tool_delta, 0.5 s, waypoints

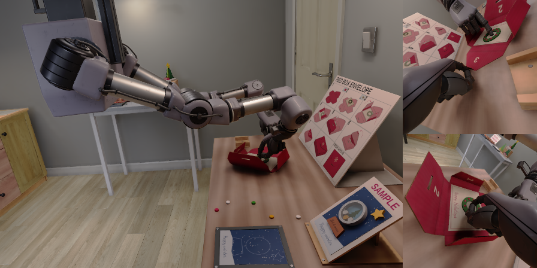R 214 440 889, 0 100 -8, -43 7 90, 0, tips 33 78 95, 26 110 121, 5 40 64, -11 38 58, -27 37 54. L 259 452 1131, 7 100 -6, -38 8 92, 0, tips 33 -78 94, 27 -111 121, 5 -40 64, -11 -37 59, -27 -36 55. Base. Camera 456, -3 33 94, 99 10 0

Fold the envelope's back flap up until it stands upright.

R504501515506500501501t500500500i499489503m500500500r500500500l500500500 L511497502499500500500t501500500i500501500m500499500r500501501l500500500 B500500500
